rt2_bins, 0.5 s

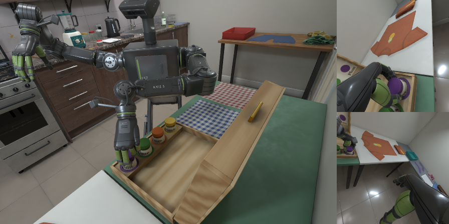R 341 -403 296, 0 0 -100, 100 0 0, 96, tips 15 -12 123, 21 106 124, 4 106 125, -13 107 122, -28 104 102. L 584 -40 68, 0 -1 -100, -100 -9 0, 37, tips 15 -14 124, 25 -66 126, 5 -66 125, -10 -43 56, -22 -42 51. Base. Camera 964 151 505, -82 -9 -56, -5 100 -8

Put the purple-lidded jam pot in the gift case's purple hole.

0 128 128 128 128 128 128 0 128 128 128 128 128 128 128 128 128 128 128 128 128 128 128 128 129 127 128 128 128 145 125 157 135 130 112 132 128 114 133 128 128 128 128 128 128 128 128 128
